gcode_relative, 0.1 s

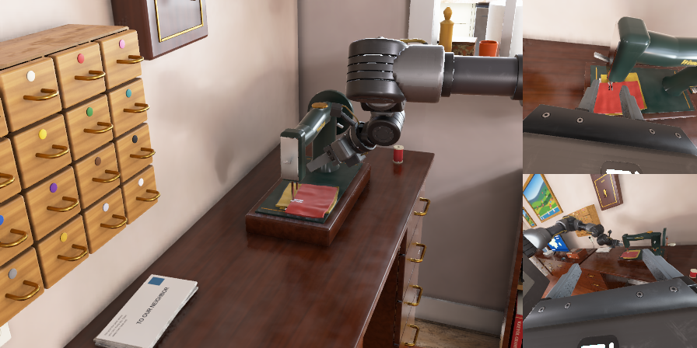R 432 -97 438, 21 98 -7, 97 -22 -7, 110. L 603 523 193, 67 44 -60, 55 -84 -1, 38. Camera -546 1105 743, 85 -33 -41, -37 -93 -4

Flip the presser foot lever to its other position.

T2 G91 G1 X3.5 Y11.7 Z9.8 A-0.6 B0.3 C-2.6 S0.0
